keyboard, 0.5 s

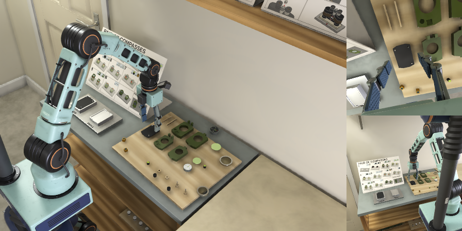R -74 1073 1200, 0 100 0, 70 0 -72, 74. Base. Camera 1147, 1 65 76, 100 -2 0

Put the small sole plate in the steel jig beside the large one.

> f12 x11
